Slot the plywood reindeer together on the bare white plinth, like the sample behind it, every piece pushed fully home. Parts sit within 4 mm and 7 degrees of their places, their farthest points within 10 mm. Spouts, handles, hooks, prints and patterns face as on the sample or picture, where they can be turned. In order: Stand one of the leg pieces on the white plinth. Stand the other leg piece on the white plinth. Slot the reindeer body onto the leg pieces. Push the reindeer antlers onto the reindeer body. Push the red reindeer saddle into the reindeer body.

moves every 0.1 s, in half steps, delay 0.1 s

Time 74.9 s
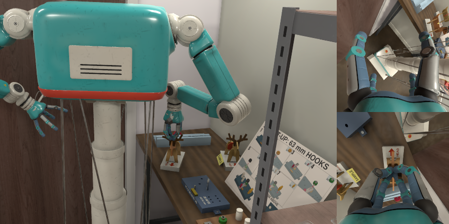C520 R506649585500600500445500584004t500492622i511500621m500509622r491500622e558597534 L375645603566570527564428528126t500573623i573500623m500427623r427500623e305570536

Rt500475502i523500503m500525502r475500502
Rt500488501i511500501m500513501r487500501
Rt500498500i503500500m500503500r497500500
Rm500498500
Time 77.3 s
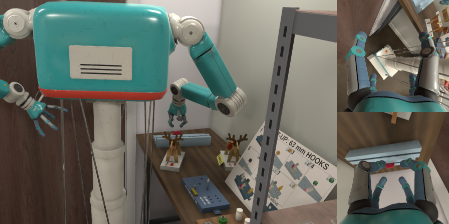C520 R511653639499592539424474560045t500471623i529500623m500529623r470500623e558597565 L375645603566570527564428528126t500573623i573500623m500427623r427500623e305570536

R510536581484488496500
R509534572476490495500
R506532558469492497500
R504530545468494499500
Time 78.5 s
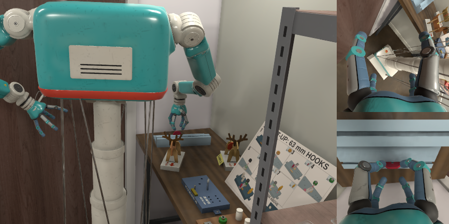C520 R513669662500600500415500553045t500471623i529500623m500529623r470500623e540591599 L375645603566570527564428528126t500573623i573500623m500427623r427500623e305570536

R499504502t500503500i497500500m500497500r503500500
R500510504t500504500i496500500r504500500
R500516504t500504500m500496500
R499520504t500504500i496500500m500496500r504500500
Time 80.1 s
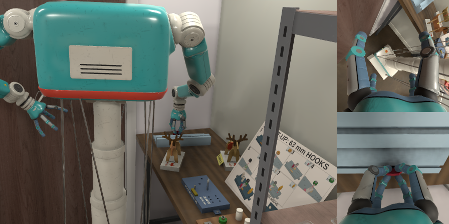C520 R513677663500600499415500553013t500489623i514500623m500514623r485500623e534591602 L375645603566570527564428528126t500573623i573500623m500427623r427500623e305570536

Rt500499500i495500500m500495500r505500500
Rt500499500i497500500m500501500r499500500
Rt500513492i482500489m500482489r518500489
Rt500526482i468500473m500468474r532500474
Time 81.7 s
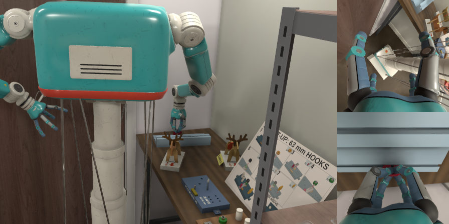C520 R513674663500600500415500553005t500493621i508500622m500511622r489500622e537591600 L375645603566570527564428528126t500573623i573500623m500427623r427500623e305570536

R501474485513504501500
R499466474519504501500
R496460460523506500500
R495458447527510502500
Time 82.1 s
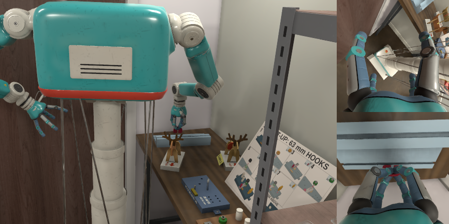C520 R513668659500599511417493556005t500493621i508500622m500511622r489500622e547594589 L375645603566570527564428528126t500573623i573500623m500427623r427500623e305570536

R493454433526512504500
R491454422520512503500
R489456412511514504500
R488458408504514506500
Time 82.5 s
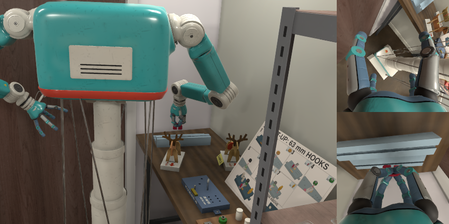C520 R512658644499596528423481561005t500493621i508500622m500511622r489500622e557597570 L375645603566570527564428528126t500573623i573500623m500427623r427500623e305570536

R489462406498514506500
R490468408492514505500
R491474417484514502500
R493480424478512500500
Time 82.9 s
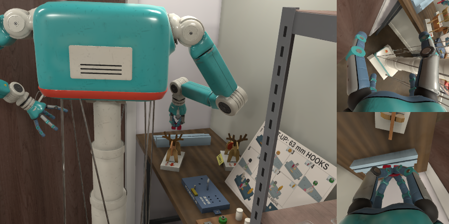C520 R510650624498597526432480570005t500493621i508500622m500511622r489500622e560597557 L375645603566570527564428528126t500573623i573500623m500427623r427500623e305570536

R491488428474512501500
R492496431475512499500t500526478i462500458m500461460
R493506433481512499500
R494512442487510499500e486508463
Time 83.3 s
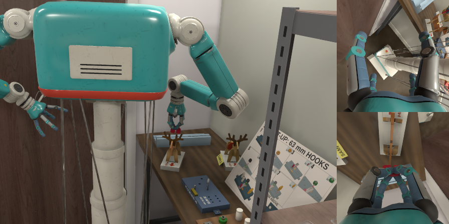C520 R509649608500600508439494579005t500493621i508500622m500511622r489500622e559598551 L375645603566570527564428528126t500573623i573500623m500427623r427500623e305570536

R495514457492508499500e489506468
R497512475
R500506489500502500500
hold
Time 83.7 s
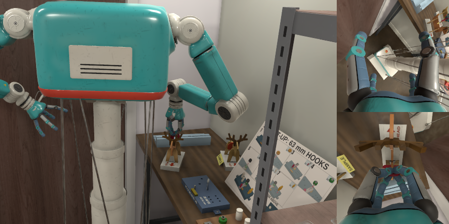C520 R508652600501600504443498582005t500493621i508500622m500511622r489500622e558598546 L375645603566570527564428528126t500573623i573500623m500427623r427500623e305570536

R500498500
hold
R499500502501500498500
R497504501500502494500
R498508499501502492500
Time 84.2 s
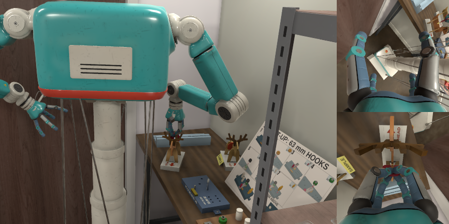C520 R508652600502600504444498583005t500493621i508500622m500511622r489500622e557599546 L375645603566570527564428528126t500573623i573500623m500427623r427500623e305570536

R498510499502502490500
R498510499502504490500
R498510499
R500508500
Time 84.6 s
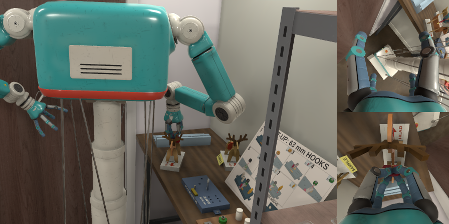C520 R507655600509599505445501584005t500493621i508500622m500511622r489500622e555600547 L375645603566570527564428528126t500573623i573500623m500427623r427500623e305570536

R500506500
R500506500
R501508498
R501508498
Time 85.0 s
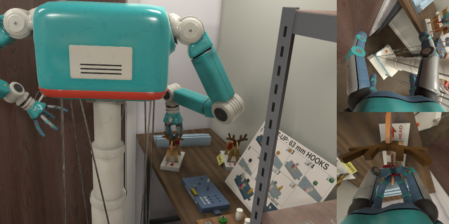C520 R507657600509599505445501584005t500493621i508500622m500511622r489500622e555600547 L375645603566570527564428528126t500573623i573500623m500427623r427500623e305570536

R501506496t500526479i462501457m500461459r538501463
hold
hold
R501508496
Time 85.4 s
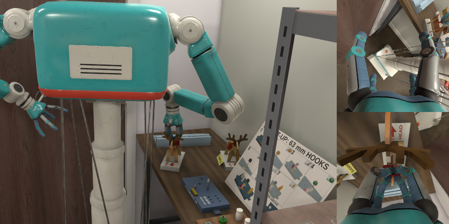C520 R507657600509599505445501584005t500493621i508500622m500511622r489500622e555600547 L375645603566570527564428528126t500573623i573500623m500427623r427500623e305570536

R501512496
R501516498
R501518498
R501518498
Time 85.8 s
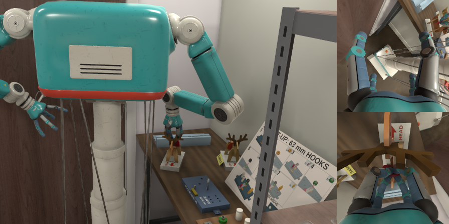C520 R507660600509599505445501584005t500493621i508500622m500511622r489500622e554601546 L375645603566570527564428528126t500573623i573500623m500427623r427500623e305570536

R501514498
R501510498
Rt500525480i462501457r538501463
Ri462501457r538501463
Ri462501456r538501462
Rt500520486i467501469m500467471r531501474
R501502498t500507496i487501492m500487492r512501493
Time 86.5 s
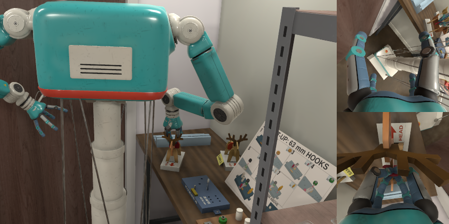C520 R507661600509599505445501584005t500493621i508500622m500511622r489500622e554601546 L375645602566570527564428528126t500573623i573500623m500427623r427500623e305570536

R500498500t500499500i501500500m500501500r499500500
Rt500498500i502500500m500502500r498500500
R500498500t500497500i504500500m500503500r497500500
Rt500497500i504500500m500503500r497500500
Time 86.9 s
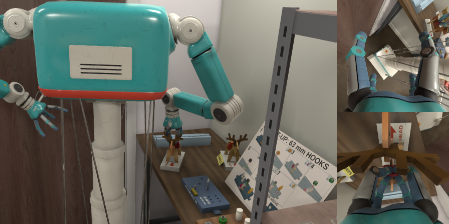C520 R507661600509599505445501584010t500490622i511500622m500514623r486500622e554601547 L375645603566570527564428528126t500573623i573500623m500427623r427500623e305570536

R503496499t500497500
R503490499499500504500m500502500
R502482501495498509500m500500499
R504478501494498510500t500498501i502500500m500501500
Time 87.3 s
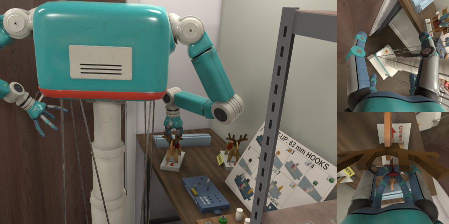C520 R508659600506600503445501583015t500487622i514500623m500516622r484500622e555600547 L375645603566570527564428528126t500573623i573500623m500427623r427500623e305570536

R504478501495500513500t500497501i503500500
R503486499t500497501m500501501
Rt500497501r499500501
R500498500i501500501
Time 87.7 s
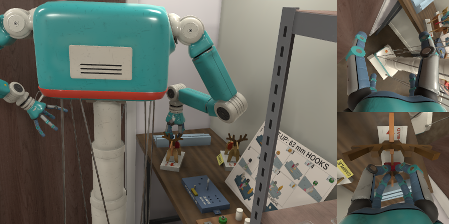C520 R508657600500600500445500583020t500483623i517500623m500517623r483500623e557599546 L375645603566570527564428528126t500573623i573500623m500427623r427500623e305570536

hold
Rt500504500i497500500m500496500r504500500
Rt500505500i495500500m500495500r505500500
R500500500t500505500i495500500m500495500r506500500
R500502500t500505500i495500500m500495500r506500500
Rt500505500i495500500m500495500r506500500
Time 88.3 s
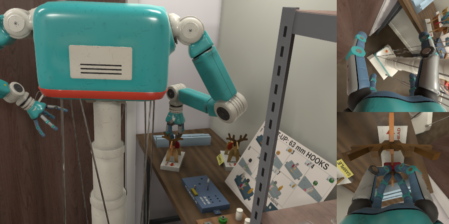C520 R508657600500600500445500583011t500488623i513500623m500512623r488500624e557599546 L375645603566570527564428528126t500573623i573500623m500427623r427500623e305570536

R500500500t500505500i494500500m500495500r506500500
R500502500t500505500i494500500m500494500r506500500
R501506498t500505500i494500500m500494500r506500499
R501510496t500507496i489500494m500490494r512500493
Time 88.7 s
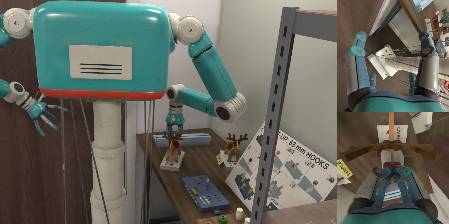C520 R508658600500600501445500583003t500493624i509500625m500509625r492500625e557599546 L375645603566570527564428528126t500573623i573500623m500427623r427500623e305570536

R501516496t500519486i472500478m500472478r529500477
R502520494t500529474i461500458m500461459r540500458
R502520494t500532470i458500452m500459453r542500451
R503522493
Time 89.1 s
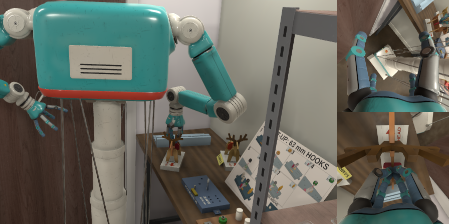C520 R508659600500600501445499583002t500493624i509500625m500508624r492500625e557599546 L375645602566570527564428528126t500573623i573500623m500427623r427500623e305570536

R503524493
hold
hold
R503510497t500527475i462500460m500462460r539500459
R503500499t500508490i481500482m500482482r519500482
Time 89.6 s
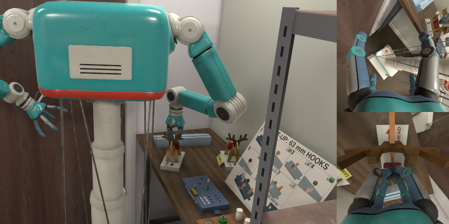C520 R508659600500600502445499583002t500493624i509500625m500508624r492500625e557599546 L375645602566570527564428528126t500573623i573500623m500427623r427500623e305570536

R502498501t500483499i513500497m500513497r488500497
R500496500498500499500t500474500i525500499m500525499r474500499
Rt500471502i528500501m500529501r470500501
Rt500485501i519500502m500520502r479500502
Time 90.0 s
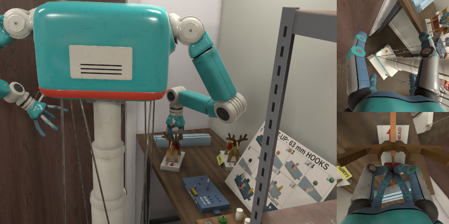C520 R508659600501600500445500583034t500474622i522500622m500522622r479500622e557599546 L375645603566570527564428528126t500573623i573500623m500427623r427500623e305570536

Rt500496500i507500500m500508500r492500500
Ri501500500m500501500r499500500
R501494498t500501500
R501488498
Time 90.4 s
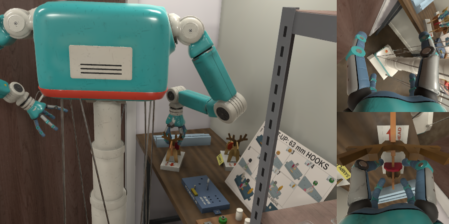C520 R508659600501600500445500583056t500466623i534500623m500535623r466500623e557599546 L375645603566570527564428528126t500573623i573500623m500427623r427500623e305570536

R501476498
R502464501
R502450501
R504440501
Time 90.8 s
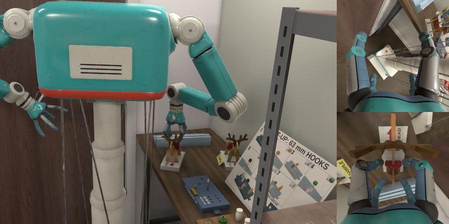C520 R509653600501600500445500583055t500466623i534500623m500534623r466500623e558598547 L375645603566570527564428528126t500573623i573500623m500427623r427500623e305570536

R507434503
R515432506
R525432507
R532438510e543466527
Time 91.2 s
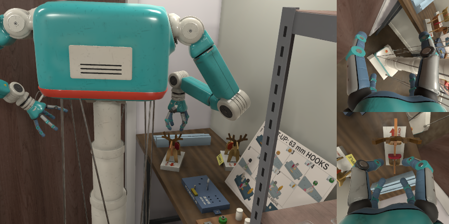C520 R511639601500600500445500584055t500466623i534500623m500534623r466500623e562596550 L375645603566570527564428528126t500573623i573500623m500427623r427500623e305570536

R536446512e556452532
R534456511e551452528
R525468507e536462518
R515480506e523474513
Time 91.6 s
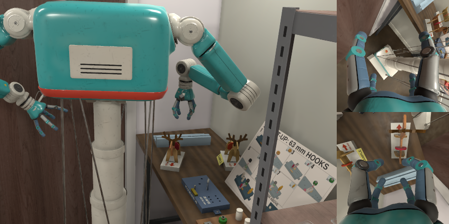C520 R519628603501600500445500583055t500466623i534500623m500534623r466500623e572586556 L375645603566570527564428528126t500573623i573500623m500427623r427500623e305570536

R506490502
hold
hold
hold
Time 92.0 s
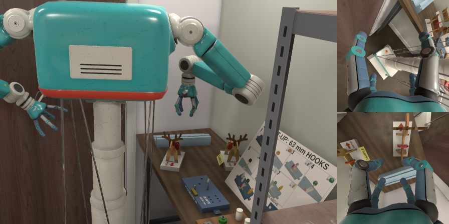C520 R520627604501600500445500583055t500466623i534500623m500534623r466500623e574585557 L375645603566570527564428528126t500573623i573500623m500427623r427500623e305570536

hold
hold
hold
hold
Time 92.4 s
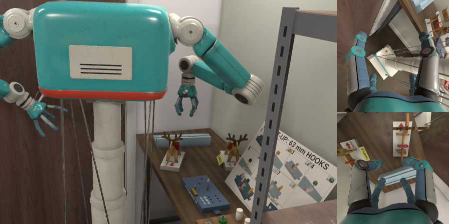C520 R520627604501600500445500583055t500466623i534500623m500534623r466500623e574585557 L375645603566570527564428528126t500573623i573500623m500427623r427500623e305570536

hold
hold
hold
hold
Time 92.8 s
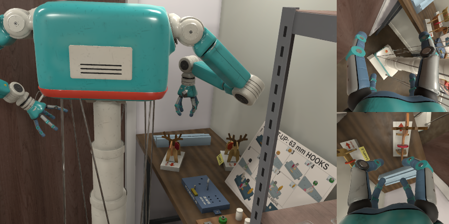C520 R520627604501600500445500583055t500466623i534500623m500534623r466500623e574585557 L375645603566570527564428528126t500573623i573500623m500427623r427500623e305570536

done
